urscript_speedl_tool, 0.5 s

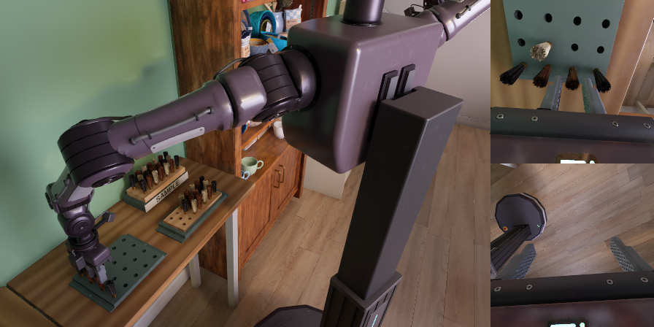R 609 348 1156, 0 100 0, 79 0 61, 110. L -397 761 575, 0 100 0, 87 1 -50, 29. Base. Camera 839, 0 56 83, 100 -1 0

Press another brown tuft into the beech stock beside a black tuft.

speedl(in_tool([0.000, 0.000, 0.000, 0.00, 0.00, 0.00]), a=5) # right
rq_move(0) # right
speedl(in_tool([0.000, 0.001, 0.010, 0.00, 0.00, 0.00]), a=5) # left
rq_move(255) # left
set_base([0.000, 0.000, 0.000])
